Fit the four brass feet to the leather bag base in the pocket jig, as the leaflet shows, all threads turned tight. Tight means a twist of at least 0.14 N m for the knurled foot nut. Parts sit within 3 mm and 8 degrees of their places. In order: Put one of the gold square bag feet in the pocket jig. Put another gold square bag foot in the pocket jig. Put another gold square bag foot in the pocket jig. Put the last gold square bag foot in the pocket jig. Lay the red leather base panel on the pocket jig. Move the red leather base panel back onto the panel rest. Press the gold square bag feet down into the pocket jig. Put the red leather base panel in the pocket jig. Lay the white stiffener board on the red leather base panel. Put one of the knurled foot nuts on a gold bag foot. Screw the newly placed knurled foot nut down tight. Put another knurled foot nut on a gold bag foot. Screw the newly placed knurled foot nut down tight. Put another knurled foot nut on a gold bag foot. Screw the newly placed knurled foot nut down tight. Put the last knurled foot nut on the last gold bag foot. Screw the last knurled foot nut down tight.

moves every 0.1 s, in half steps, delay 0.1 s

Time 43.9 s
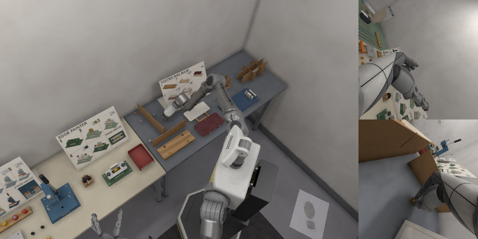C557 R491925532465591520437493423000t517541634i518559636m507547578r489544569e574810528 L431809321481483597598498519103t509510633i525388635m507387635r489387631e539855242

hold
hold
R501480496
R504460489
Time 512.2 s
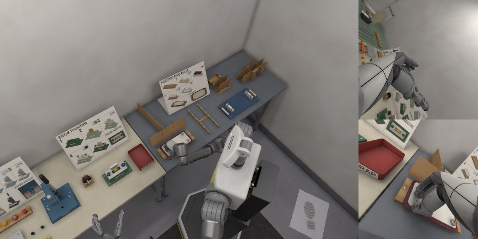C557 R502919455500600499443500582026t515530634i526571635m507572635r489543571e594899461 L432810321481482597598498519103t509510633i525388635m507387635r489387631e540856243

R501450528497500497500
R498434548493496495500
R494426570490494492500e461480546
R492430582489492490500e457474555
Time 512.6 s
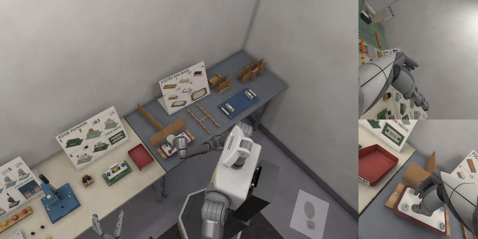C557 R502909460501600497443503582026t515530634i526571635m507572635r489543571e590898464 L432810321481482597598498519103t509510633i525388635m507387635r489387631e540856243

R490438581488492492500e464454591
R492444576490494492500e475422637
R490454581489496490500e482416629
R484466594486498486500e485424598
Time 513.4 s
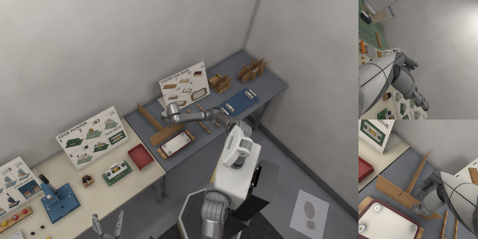C557 R495892499520595477440531574026t515530634i526571635m507571635r489543571e583871505 L432810321481482597598498519103t509510633i525388635m507387635r489387631e540856242

R498542531493502495500
R504540508
R507530498
R505514498
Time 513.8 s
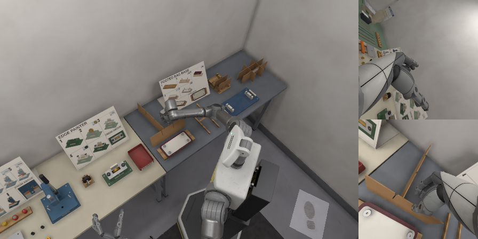C557 R495900504523593472442536573026t515530634i526571635m507571635r489543571e584866509 L433810321481483597598498519103t509510633i525388635m507387635r489387631e540855242

hold
hold
hold
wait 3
R506514494
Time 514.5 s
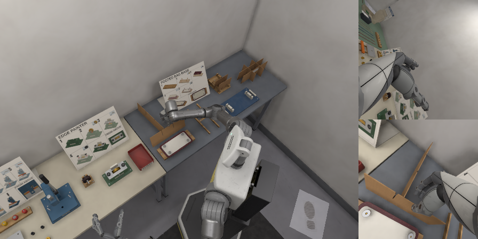C557 R495901504522593472442536573026t515530634i526571635m507571635r489543571e585867508 L433810321481482597598498519103t509510633i525388635m507387635r489387631e540856242

R510530491
R512532489
R511526493
R506520494
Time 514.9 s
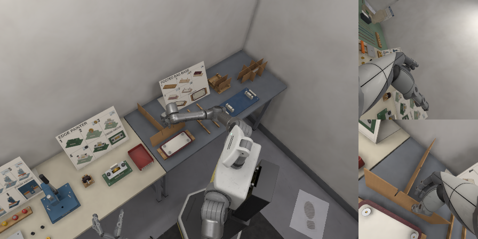C557 R496906502522593472442536573026t515530634i526571635m507571635r489543571e587869507 L433810321481482597598498519103t509510633i525388635m507387635r489387631e540856242

R506514496
R505506498
hold
hold
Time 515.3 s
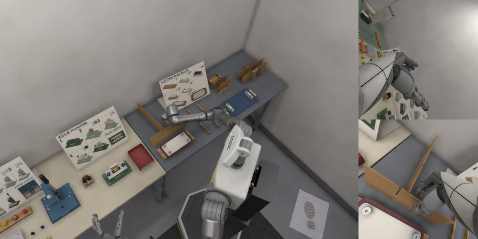C557 R497909501522593472442536573026t515530634i526571635m507571635r489543571e588871506 L433810321481483597598498519103t509510633i525388635m507387635r489387631e540855242

hold
Rt501504500i500497500m500497500
Rt501505500i500496500m500495500
Rt501505500i500496500m500495500
Rt501505500i500496500m500495500
R502500501t501504500i500496500m500495500
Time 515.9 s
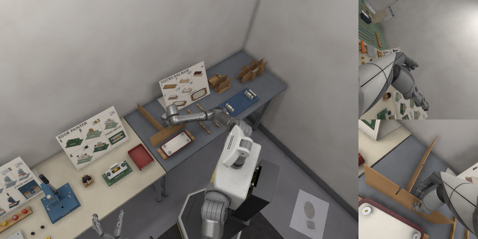C557 R497909502522593472442536573016t516535634i526567635m507567635r489543571e588871506 L433810321481482597598498519103t509510633i525388635m507387635r489387631e540856242

Rt501504500i500495500m500495500
Rt501504500i500495500m500495500
Rt501504500i500495500m500495500
Rt501504500i500495500m500495500
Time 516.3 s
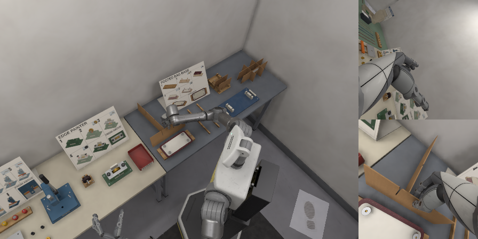C557 R497909502522593472442536573006t517539634i526562635m507561635r489543571e588871506 L433810321481482597598498519103t509510633i525388635m507387635r489387631e540856242

Rt501504500i500495500m500495500
Rt500501500i499499500m500499500
Rt501506498i499499499m500498498r500501498
Rr500500497
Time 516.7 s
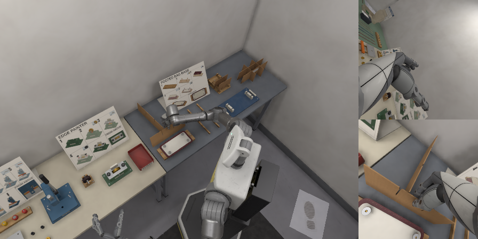C557 R497909502522593472442536573001t517541635i526558636m507557636r489543571e588871506 L433810321481482597598498519103t509510633i525388635m507387635r489387631e540856242

Rt501508498i500497499m500496498r500500497
Rt500506498r500500497
R503498499501500503500t500506498i499496499r500500497
R506496496505500504500t500506498m499495498r500500497
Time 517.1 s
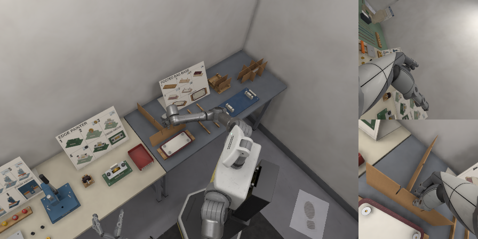C557 R497909502522593472442536573000t517543634i526558635m507558636r489543568e588871506 L433810321481482597598498519103t509510633i525388635m507387635r489387631e540856242

R509496493508500507500
R512494491511500510500t500506498r500501498
R513496488514500514500
R514496484516500514500
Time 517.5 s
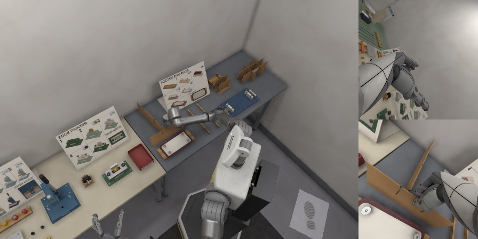C557 R498909500517596479440527575000t517542634i525558635m506557635r489544564e591872505 L433810321481482597598498519103t509510633i525388635m507387635r489387631e540855242

R516496484516500514500
R516496484516500514500t500507498m500497499r500501500
R514498486514500514500
R513498488513500511500
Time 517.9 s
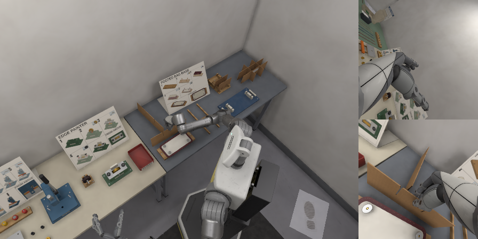C557 R500908497507599491438511578000t517542634i525558635m506557636r489545564e597875503 L433810321481482597598498519103t509510633i525388635m507387635r489387631e540855242

R512500491512500508500
R509500493508500507500t500507498
R506500496504500506500t500507498
R505500498t500507498
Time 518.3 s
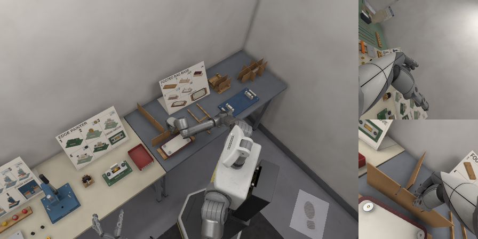C557 R502908496501600499438501578000t517542634i525558635m507557636r489545564e600876502 L433810321481482597598498519103t509510633i525388635m507387635r489387631e540856242

R503500499502500501500t500507498i500497499
Rt500507498
Rt500507498
Rt500507498
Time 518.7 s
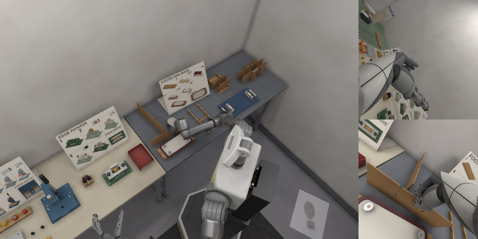C557 R502908495500600500438500578000t517542635i526558635m507557636r489545564e601877501 L433810321481482597598498519103t509510633i525388635m507387635r489387631e540856243

Rt500507498
Rt500507498
Rt500507498
Rt500507498
Rt499507498
Rt499507498
Rt499507498
Rt499507498
R504500499501500503500t499507498i499498499
R508500496504500506500t499507498
R508500494t499506498
Rt499506498
Rt499506498m500496498
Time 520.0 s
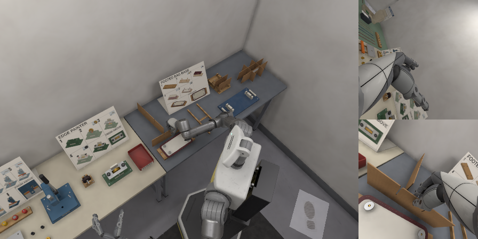C557 R502908495498600502438497578000t517542635i526558635m507557636r489545564e602877500 L433810321481482597598498519103t509510633i525388635m507387635r489387631e540856243

Rt499506498
Rt499506498
R502500501t499507498
Rt499507498
Rt499507498
Rt499506498
Rt499506498
Rt499507498
Rt499507498
Rt499507498
Rt499507498
R502500501502500501500t499507498
Rt499507498
Rt499507498
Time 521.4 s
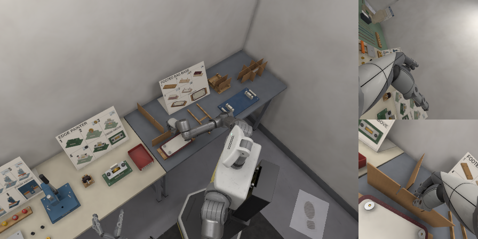C557 R503908494498600503438497578000t517542635i526558635m507557636r489545564e602877500 L433810321481482597598498519103t509510633i525388635m507387635r489387631e540856243

Rt499507498
Rt499507498
Rt499503499i500499500m500498499
Rt500500499i500499500m500499500
Rt500499500i500501500m500501500
hold
Rt500499500i500502500m500502500
Ri500502500
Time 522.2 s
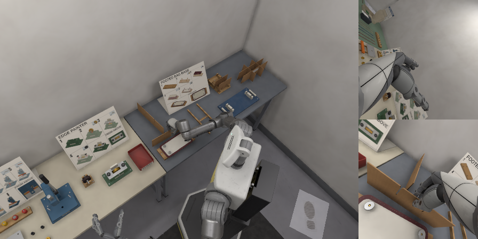C557 R502908495498600503438496578003t517540635i526560635m507558636r489545564e602878500 L433810321481482597598498519103t509510633i525388635m507387635r489387631e540856243

R502498501t499495500i500505500m500505500
Rt499493500i500508500m500509500r500499504
Rt499492500i500508500m500510500r500499505
Rt499495500r500499505
Rr500499503
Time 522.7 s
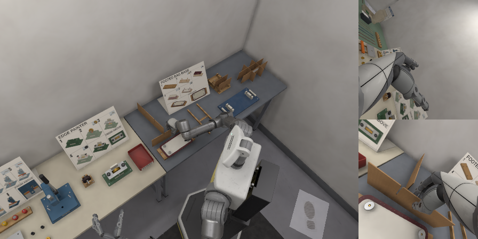C557 R502908495498600503438496578017t516534634i526567635m507567636r489544567e602878500 L433810321481482597598498519103t509510633i525388635m507387635r489387631e540856243

Rr500499502
hold
Rr500500501
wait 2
R504498499
R505498498
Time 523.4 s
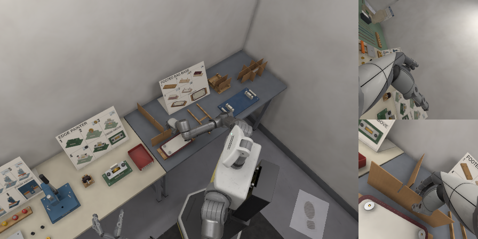C557 R502908495498600503438496578022t515531635i526569635m507570636r489543571e602878500 L433810321481482597598498519103t509510633i525388635m507387635r489387631e540856243

R505500498
R506500496
hold
R505498498
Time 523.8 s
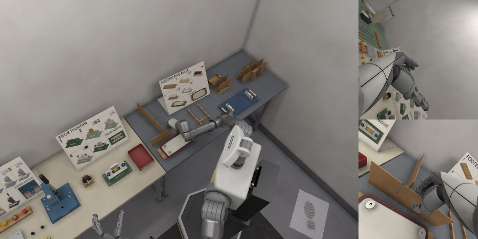C557 R503908494498600503438496578022t515531635i526569635m507570636r489543571e603878500 L433810321481482597598498519103t509510633i525388635m507387635r489387631e540856243

Re500496506
R505500498
hold
hold
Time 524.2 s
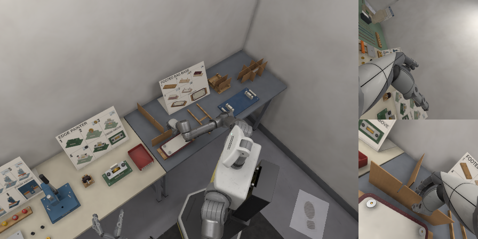C557 R504908493498600503438496578022t515531635i526569635m507570636r489543571e603877501 L433810321481482597598498519103t509510633i525388635m507387635r489387631e540856242

R503498499
hold
hold
hold
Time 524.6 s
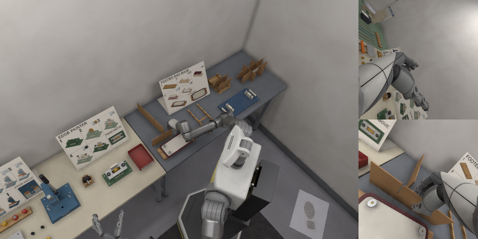C557 R504908493498600503438496578022t515531635i526569635m507570636r489543571e603878500 L433810321481482597598498519103t509510633i525388635m507387635r489387631e540856243

hold
hold
hold
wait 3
R501498504t500498500i500503500m500503500
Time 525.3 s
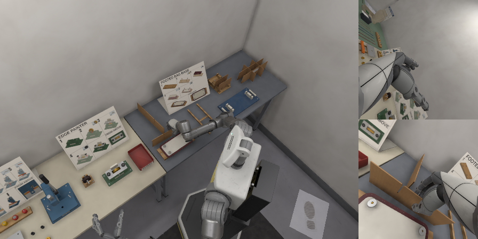C557 R504908493498600503438496578022t515531635i526569635m507570636r489543571e603878500 L433810321481482597598498519103t509510633i525388635m507387635r489387631e540856243

R497494508t499494500i500507500m500506500
R495482507m500506500
R498470506
R501456503
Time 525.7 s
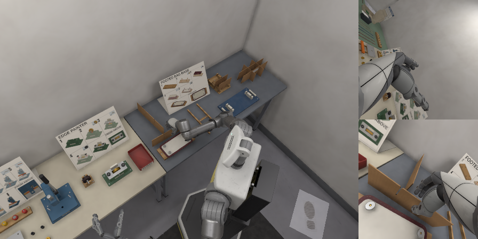C557 R503906494498600503438496578034t514526635i526576635m507576636r489543571e602877501 L433810321481483597598498519103t509510633i525388635m507387635r489387631e540856243

R505444504
R527436514504496501500e508472526
R550436526508494501500e538460537
R576458537511490500500
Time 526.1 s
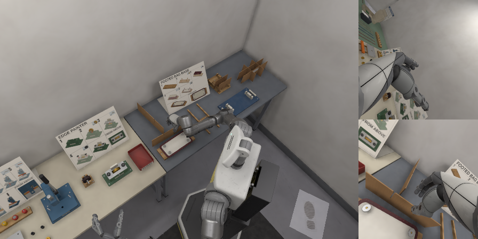C557 R506894496497600505436494577035t514525635i526576635m507576636r489543571e601874504 L432810321481482597598498519103t509510633i525388635m507387635r489387631e540856243

R594482546513488500500
R601496550515488501500
R600500552516488502500
R598500552516488502500e638420506
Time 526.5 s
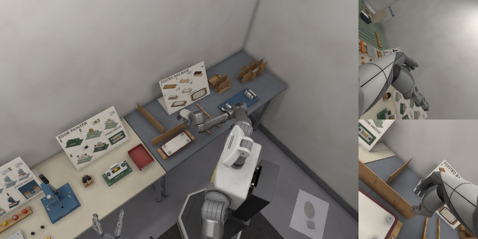C557 R525890505496599515430486570035t514525635i526576635m507576636r489543571e624863510 L433809321481482597598498519103t509510633i525388635m507387635r489387631e540855242

R599500550516488503500e635410495
R599500550516488503500
R600498548516486503500
R598498547516486503500
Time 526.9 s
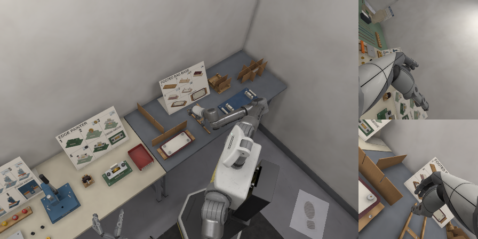C557 R544890515493597524425479563035t514525635i526576635m507576636r489543571e653845508 L433810321481483597598498519103t509510633i525388635m507387635r489387631e540856242

R593500548516488503500
R577502540512492502500
R559502531509494503500
R532500518e532488469
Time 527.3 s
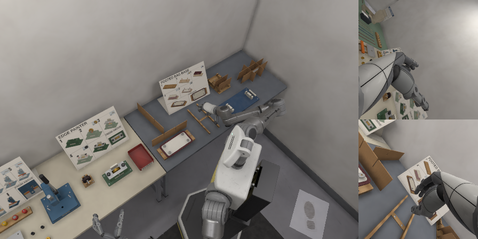C557 R564889524488593533419471552035t514525635i526576635m507576636r489543571e675830495 L433809321481482597598498519103t509510633i525388635m507387635r489387631e540856243

hold
hold
hold
R502500501
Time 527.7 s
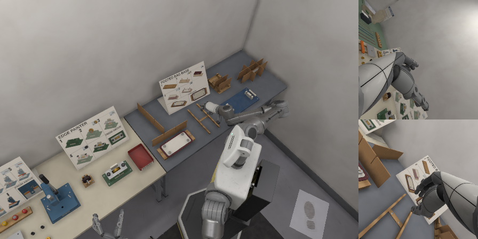C557 R566889526487593535419470551035t514525635i526576635m507577636r489543571e679828491 L433809321481483597598498519103t509510633i525388635m507387635r489387631e540856243

hold
hold
hold
hold
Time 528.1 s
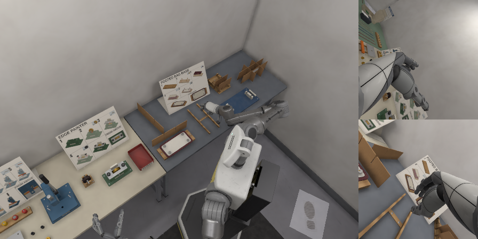C557 R567889526487593535419470551035t514525635i526576635m507576636r489543571e679829491 L433809321481483597598498519103t509510633i525388635m507387635r489387631e540856243

hold
hold
hold
hold
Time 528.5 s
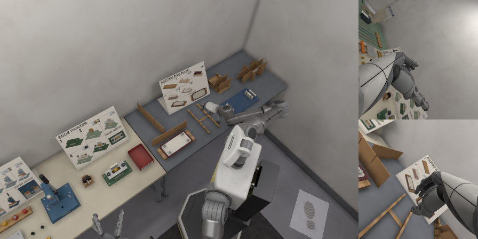C557 R566889526487593535419470551035t514525635i526576635m507577636r489543571e679829491 L433809321481483597598498519103t509510633i525388635m507387635r489387631e540856243

hold
hold
hold
hold
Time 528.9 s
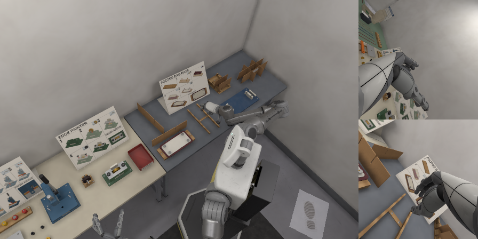C557 R566889526487593535419470551035t514525635i526576635m507577636r489543571e679829491 L433809321481483597598498519103t509510633i525388635m507387635r489387631e540856243

done
